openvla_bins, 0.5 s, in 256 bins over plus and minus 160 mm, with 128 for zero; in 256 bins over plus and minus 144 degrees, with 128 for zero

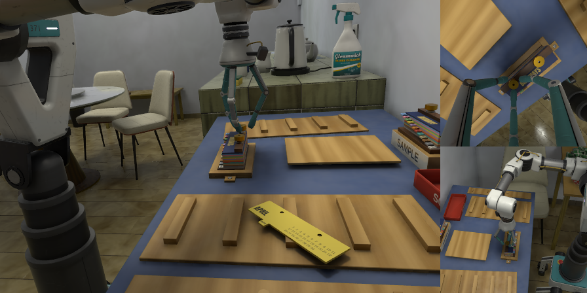R 54 -53 774, 9 94 32, -99 13 -11, 30, tips 0 -21 199, 18 10 200, -18 11 199. Camera 1084, -8 -94 -32

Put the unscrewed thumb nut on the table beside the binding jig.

128 128 128 133 180 146 29 128 131 128 125 126 128 131 126 128
